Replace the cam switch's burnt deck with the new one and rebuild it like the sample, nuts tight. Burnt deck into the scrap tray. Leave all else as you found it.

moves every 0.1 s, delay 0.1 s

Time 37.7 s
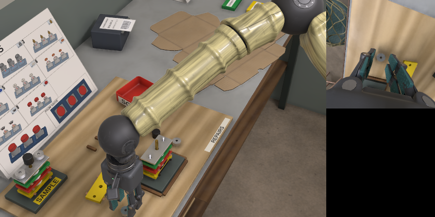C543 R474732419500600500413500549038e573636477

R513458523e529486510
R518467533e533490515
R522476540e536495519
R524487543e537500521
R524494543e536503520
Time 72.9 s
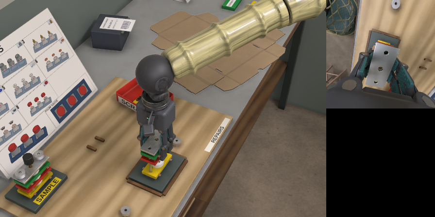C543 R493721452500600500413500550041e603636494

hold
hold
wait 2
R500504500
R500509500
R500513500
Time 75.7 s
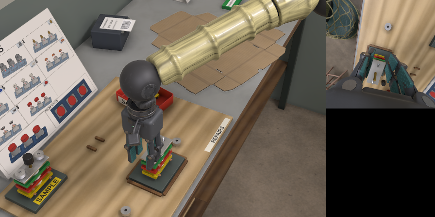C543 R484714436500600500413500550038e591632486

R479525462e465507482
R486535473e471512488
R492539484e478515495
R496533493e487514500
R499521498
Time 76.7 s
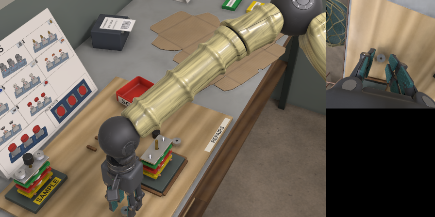C543 R474735418500600500413500549038e571638478

R499509500
R499511500
R499509500
R500505500
R500502500
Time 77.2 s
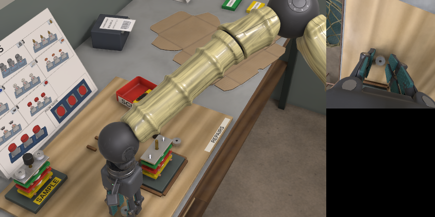C543 R474739418500600500413500549038e570640478

hold
R500500500500500500473
hold
hold
hold
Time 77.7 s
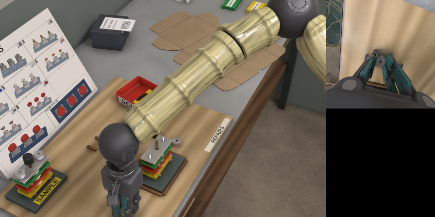C543 R474740418500600500413500549022e570640478

hold
hold
R500492500
R501483501e505496501
R503469503e511491502
R505459507e516485502
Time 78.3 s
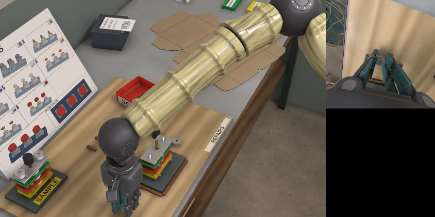C543 R474734419500600500413500549021e571639478

R509454515e523483505
R514458525e529485510
R519468534e534491515
R522478540e536495518
R522489539e533500519
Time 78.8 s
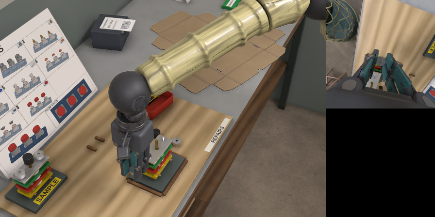C543 R481713432499600500413499549021e586631482

R519496534e528503517
R513503523
R506507511
R501506503
hold
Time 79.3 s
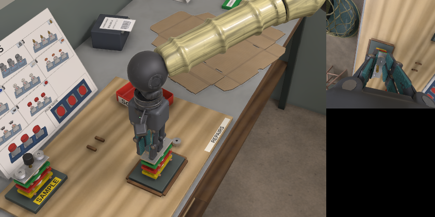C543 R489713445500600500413500549021e598632490

hold
hold
R500501499
R500503499
R500505500
R500506500
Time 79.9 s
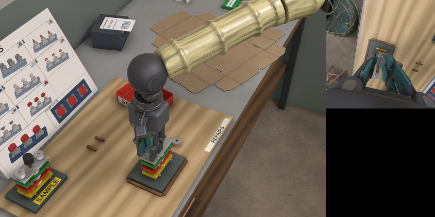C543 R489714445500600500413500549021e598633490

R500506499
R500506499
R500504500
hold
hold
R500501499500516499500e499495496
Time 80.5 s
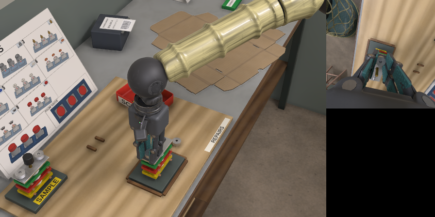C543 R489717445499600500413499549021e597633490

R500501499500530499510
R500501499500523500507
hold
hold
R501500500500498500500
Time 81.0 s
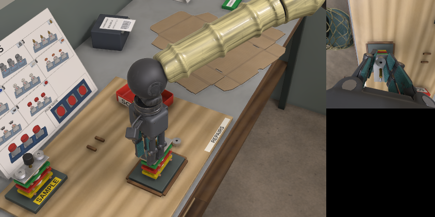C543 R489717444500600500431500573029e597630487

R502500498500488500500e501507506
R505499500500478500500
R511500512500480500500
R515500522500487499500e519510515
R508500520500494499500e511509510
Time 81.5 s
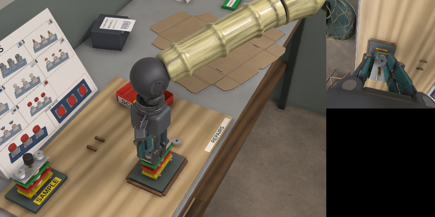C543 R490717446499600500416499554029e600633491

R495500507e497504501
R479499476e475498488
R472499453e461494478
R482500462
R501499486500500501500
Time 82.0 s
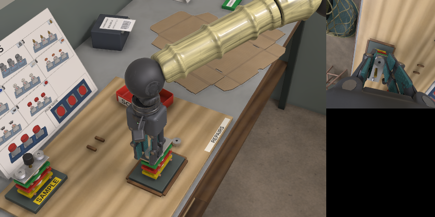C543 R486717442501600500413501550029e593634489

R521499522
R529500546e541506523
R518500538e527509518
R499500513
R478500477
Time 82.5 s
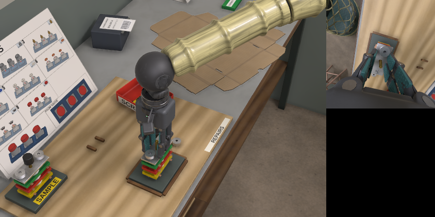C543 R493717451500600500413500549028e603635494

R471500453e460494477
R482500461e473495484
R501501487e498497497
R521500523e526501513
R529500546e541507523
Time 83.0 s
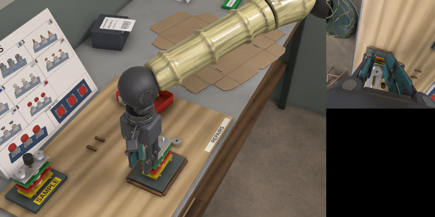C543 R486717438501600500413500549028e592633487

R517500538e527507517
R498500513e502503503
R479500476e475497487
R471500452e460494478
R482501462
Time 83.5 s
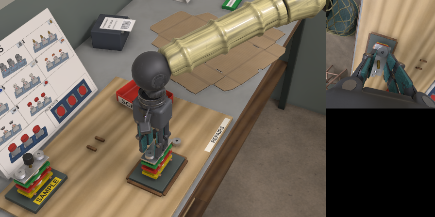C543 R490717447500600499413500549029e598635492

R501501487
R521499523
R528499546e541507523
R517500537e527509517
R499500513e502505504
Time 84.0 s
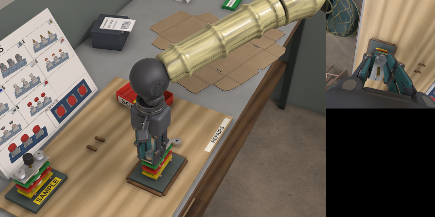C543 R491717448500600500413499549029e601634492

R479500477e475498488
R471500453e460493477
R482500462e473493483
R501500487e498496496
R520499523e525502513
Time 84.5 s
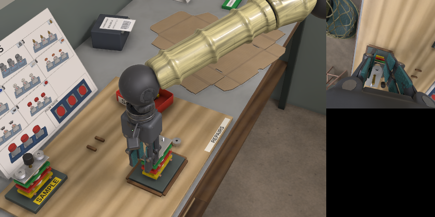C543 R485717438501600500413501549028e592633487

R528500546e540507523
R517500538e527507517
R498500512
R478500476
R471500453e460493477
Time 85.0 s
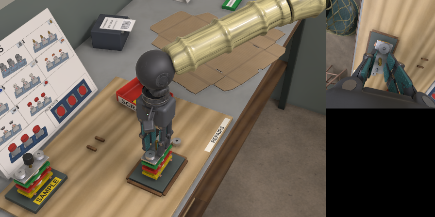C543 R492717451500600499413500549029e602635494

R482500462e473495483
R499500484e496497496
R512500508e513500507
R515500522500498501500e521504513
R510500520500484500500e514511514
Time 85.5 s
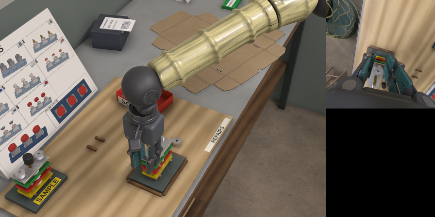C543 R487717439500600500413500549029e594633488

R502500510500472499482e503515511
R497500502500479499500
R499501499
hold
R499501501500503500500
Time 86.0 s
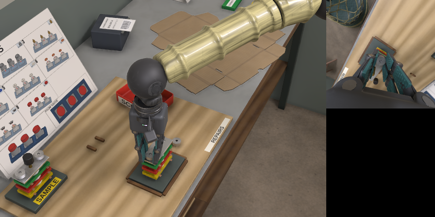C543 R489717444500600500402500522022e597638493

R499501500500518500500
R499501501500534500500e501485491
R499500501500542500500
R499500501501540500500e501483488
R500500501501526500500
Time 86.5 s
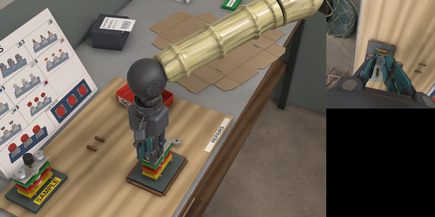C543 R489717444500600499419501559022e597632490

R500500501500512500500
hold
hold
R500500500500502500513
hold
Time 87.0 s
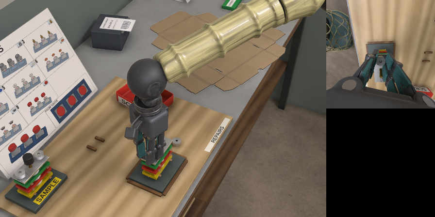C543 R489717444500600500434500575022e597630488

R500500500
hold
R500496500
R500489500
R501483502500499500500
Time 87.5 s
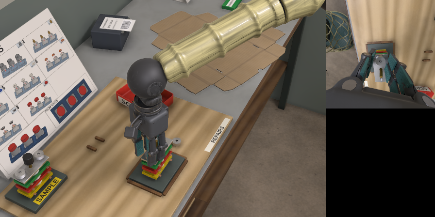C543 R489717445500600500435500576035e597630488

R503482506500498500500
R509487516500494500503e516501509
R517495530500489500500e525509518
R522502540500486500500e531515522
R525507544500485500500e534518522
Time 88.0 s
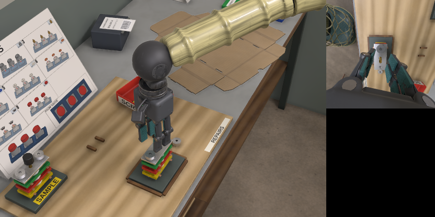C543 R493710452500600500428500569038e605629491

R523515542501485500500e531520521
R521526538501488500500e525522520
R516536530500492500500e516523517
R510543519e507521513
R505539509e500517508
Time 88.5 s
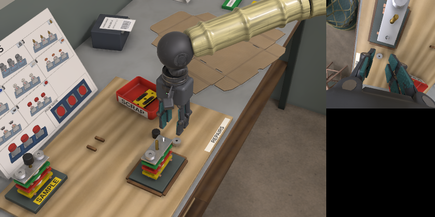C543 R505721474500600500413500550038e620641502

R501527503e497511505
R500514501e497506502
R500505499
R500501499
hold
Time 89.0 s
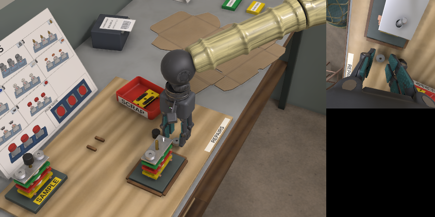C543 R507735476500600500413500550038e620647505

hold
R500505500
R500510500
R500511501
R500509501
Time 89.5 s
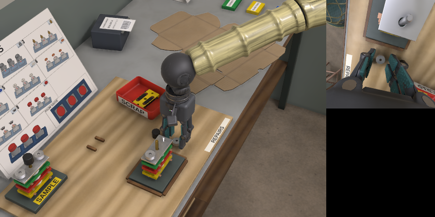C543 R506737476500600500413500550038e619648505

R500505499
R500502499
hold
R500500500500500500473
hold
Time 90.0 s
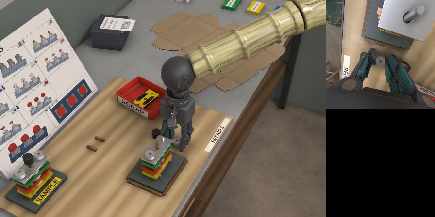C543 R507740476500600500413500550038e619648505

hold
hold
hold
hold
R500494499
R500486499e502496499
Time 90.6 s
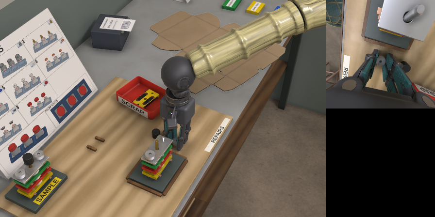C543 R507740476500600500413500550022e619648505

R500473500e505491497
R500464499e505486494
R497457495e503483492
R494456489e498481490
R489463479e489482488
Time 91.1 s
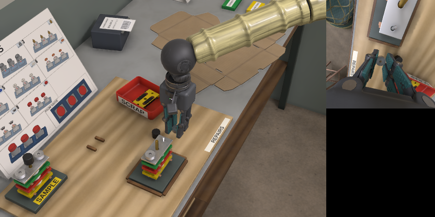C543 R506724476499600500413499550022e621642503

R484472470e480484486
R483485468e477488487
R484495472e478492489
R490503483500500500500e485498494
R496507492
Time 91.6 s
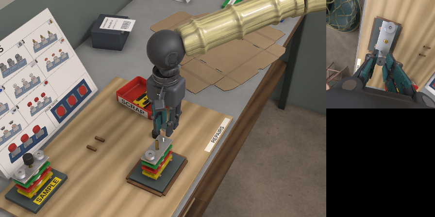C543 R498711461500600500413500550022e612634496

hold
R500502499
hold
R500500500
hold
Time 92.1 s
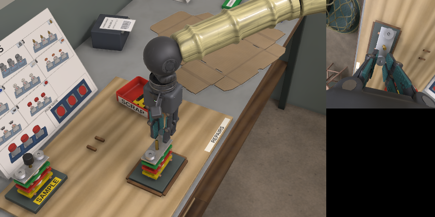C543 R497713459500600500413500550022e610635496

R500500500
R500502501
R500504501
R500506500
R500506499
R500507499
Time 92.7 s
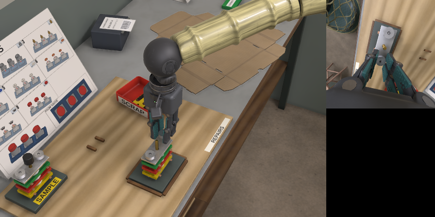C543 R497715460500600500413500550022e610635496

hold
hold
R500504499
R500500499
R500496499
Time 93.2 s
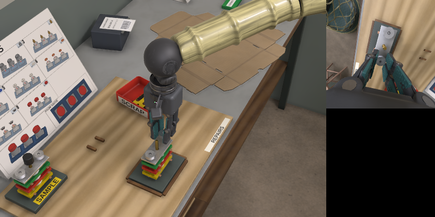C543 R497715460500600500413500550022e610635496

R500493499
hold
R500498500
hold
hold
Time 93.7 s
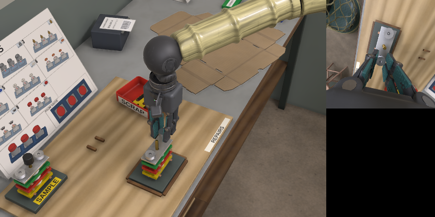C543 R497713460500600500413500550022e610634495

R500501500
R500503500e499505503
R500505500
R500507500
R500507499
R500507499
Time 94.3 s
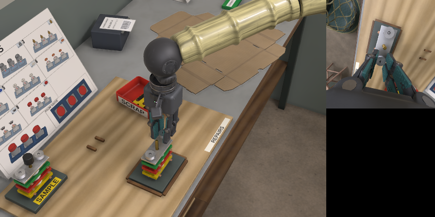C543 R497715460500600500413500550022e610636496

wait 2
R500504499
R500500499
R500496499
R500493499
hold
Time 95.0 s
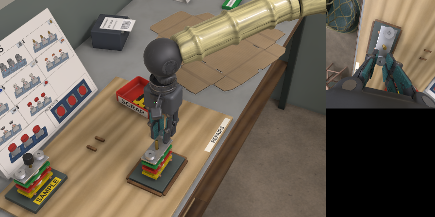C543 R497714460500600500413500550022e610635496

hold
hold
R500502500
R500504499
R499506499
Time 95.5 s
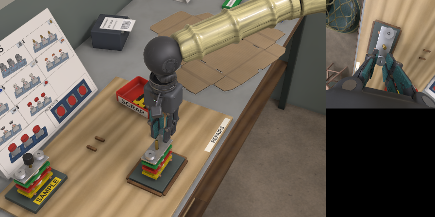C543 R497714460500600500413500550022e610635496

R499506500
R500506500
R500506500
hold
R500501500
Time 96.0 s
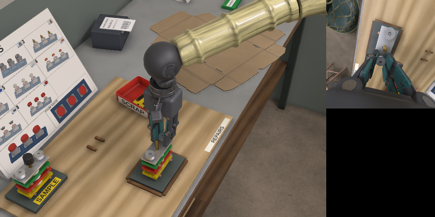C543 R497717459500600500413500550022e609635496

hold
hold
R500501500500517500500e500497498
R500501500500531500510
R500501500500522500507
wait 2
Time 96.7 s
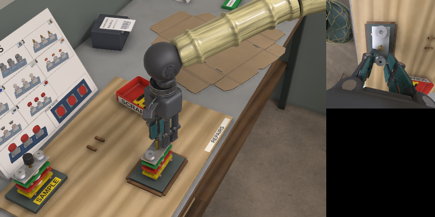C543 R497717459500600500431500572030e609632494

R500500500500498500500
R502499498500488500500
R505499499500478500500e505511509
R511500512500480500500e513514513
R514500523500487500500e519511512
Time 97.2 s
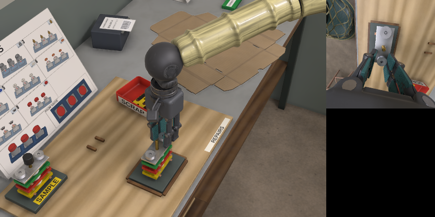C543 R498717459500600500420500560030e610635496

R507500520500493499500
R494500506500498499500
R478500477
R472500453e462492483
R482500460
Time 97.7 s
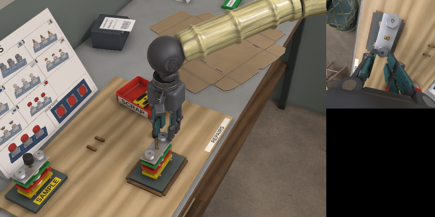C543 R498717462500600500413501549030e610637497

R500500486
R521499523
R529499547e541510519
R518500538
R499501513
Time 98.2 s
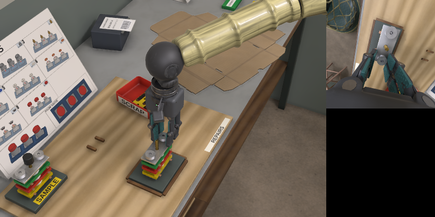C543 R500717463500600500413499549030e613637498

R479500476
R471500452e460492483
R482500462
R502501488
R522500523
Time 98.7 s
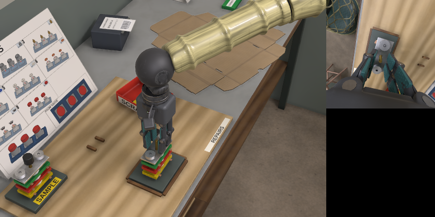C543 R493717453501600500413501549029e603635494

R528499546e540510518
R517500537
R499500513
R479499477
R471500452e460492483
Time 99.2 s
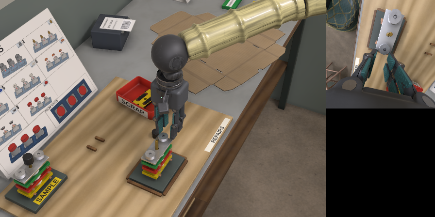C543 R500717466500600500413500549029e614638499

R482501461
R502501488
R522499523
R528499546e540510518
R517500537
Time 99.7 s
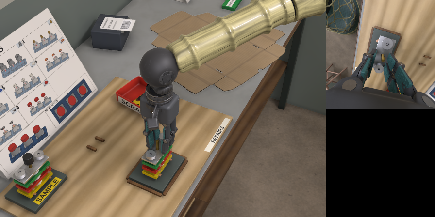C543 R497717457500600501413500549030e608635496

R499501513
R479500476
R471500452e460492483
R482500462
R502501488
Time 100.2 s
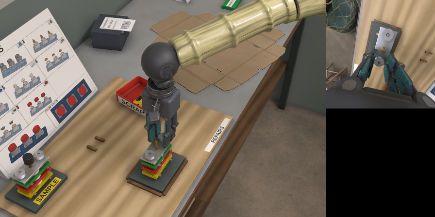C543 R494717456501600500413500549030e605636495

R522500523
R529499546e540510519
R517500537
R499501513
R479500476
